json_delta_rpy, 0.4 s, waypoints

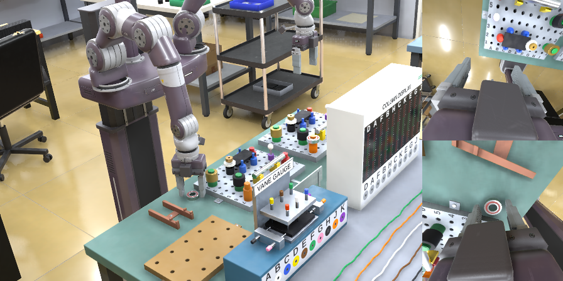R 415 -219 20, -1 -1 -100, -87 -49 1, 56. L 404 423 215, 0 0 -100, 0 -100 0, 94. Base. Camera 1440 -1141 892, -63 63 -46, 74 67 -10

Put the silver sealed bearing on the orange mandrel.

{"right": {"position": {"x": -0.4, "y": 0.6, "z": -5.7}, "rotation": {"roll": 0.0, "pitch": -0.2, "yaw": 0.0}}, "left": {"position": {"x": -0.2, "y": 0.0, "z": 0.1}}, "base": {"forward": 0.2, "left": -0.2, "turn_left": 0.0}}
